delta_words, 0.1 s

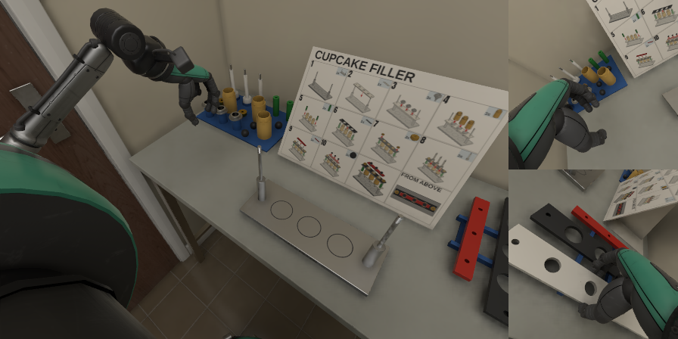R 554 497 154, 0 100 -1, -77 0 63, 51, tips 15 14 124, 24 79 126, 6 80 125, -9 40 64, -21 39 57. L -132 313 463, 1 100 0, -55 1 -84, 38, tips 15 -20 124, 24 -73 125, 6 -73 126, -10 -40 66, -21 -39 60. Base. Head 33 43. Camera 1321, -4 74 67, 100 5 0

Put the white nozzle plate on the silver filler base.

R up 12 close 15t501523496i499488498m500489498r500500498l501500499 L right 0t500500500i500500500m500501499r500500500l500500500 B500500500
